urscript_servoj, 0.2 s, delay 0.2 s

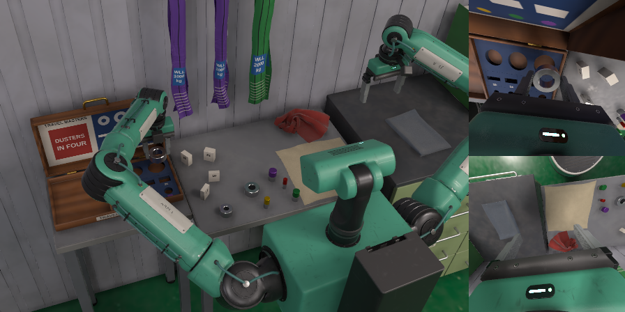R joints 152 60 -115 103 -54 111 -137, 442 -363 319, 0 0 -100, -1 100 0, 110. L joints 120 34 -125 80 117 -79 32, 679 264 87, 0 0 -100, -7 -100 0, 56. Torso joints 456. Base. Camera -528 555 1282, 65 -30 -70, -40 -92 3
servoj([2.6472, 1.0413, -2.0158, 1.8063, -0.9493, 1.9457, -2.3869]) # right
rq_move(0) # right
servoj([2.1006, 0.5994, -2.1806, 1.4018, 2.0507, -1.3856, 0.5515]) # left
rq_move(126) # left
set_torso([0.456])
set_base([0.000, 0.000, 0.0000])

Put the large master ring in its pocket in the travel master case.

servoj([2.6477, 1.0428, -2.0159, 1.8088, -0.9495, 1.9454, -2.3860]) # right
servoj([2.0212, 0.6300, -2.1345, 1.4099, 1.9756, -1.3666, 0.5638]) # left
rq_move(150) # left
